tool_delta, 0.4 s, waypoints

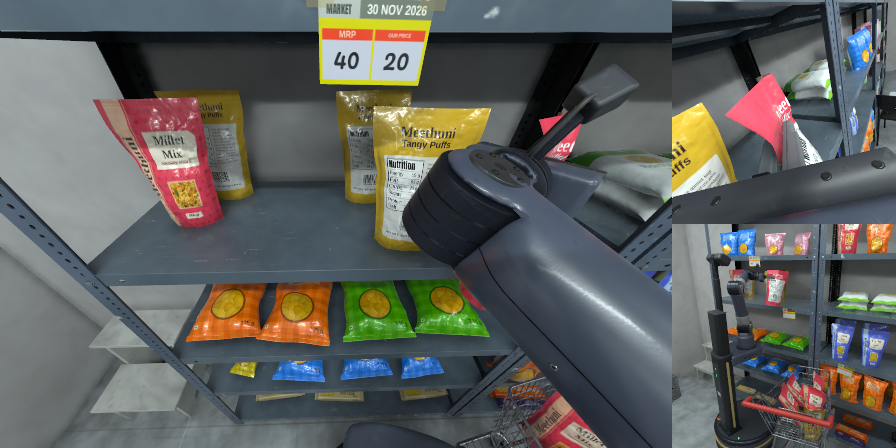R 270 118 278, 78 11 61, 61 0 -79, 2. Base. Head 13 38. Camera 1616, 0 61 79, 100 0 0

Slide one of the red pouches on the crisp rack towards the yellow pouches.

R530521639503500499499 B500500500 E499500
